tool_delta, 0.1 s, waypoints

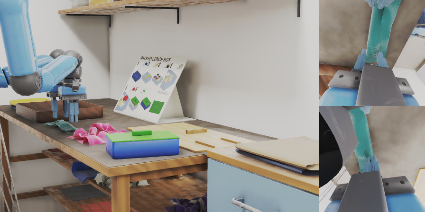R -329 299 1945, 0 100 0, 88 0 47, 5. L -396 298 2046, 0 100 0, -88 0 -47, 34. Base. Camera 344, 0 13 99, 100 1 0

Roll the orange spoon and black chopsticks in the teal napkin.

R500497510500501500503 L501495508500500500500 B500500500
